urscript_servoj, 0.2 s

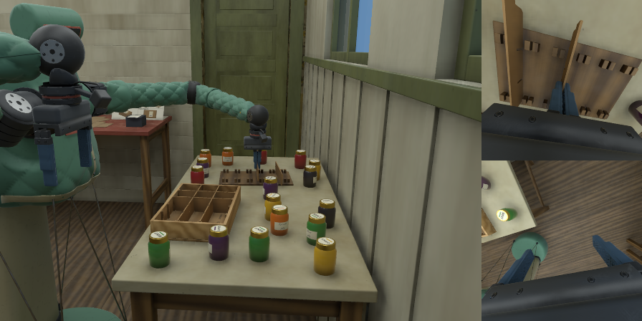R joints 44 106 -30 120 -73 97 -159, 484 -625 314, 0 0 -100, 0 -100 0, 110. L joints 88 60 -95 108 -93 84 -33, 737 344 62, 0 -1 -100, -99 -15 0, 2. Torso joints 607. Base. Camera 893 -1303 526, -13 96 -26, 99 14 0
servoj([0.7726, 1.8466, -0.5262, 2.0866, -1.2673, 1.6951, -2.7757]) # right
rq_move(0) # right
servoj([1.5409, 1.0494, -1.6505, 1.8896, -1.6196, 1.4643, -0.5805]) # left
rq_move(250) # left
set_torso([0.607])
set_base([0.000, 0.000, 0.0000])

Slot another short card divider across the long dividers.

servoj([0.7730, 1.8473, -0.5271, 2.0865, -1.2671, 1.6943, -2.7765]) # right
servoj([1.5758, 1.0432, -1.6204, 1.9063, -1.5850, 1.5178, -0.5342]) # left
rq_move(255) # left
set_base([0.000, 0.000, 0.0003])
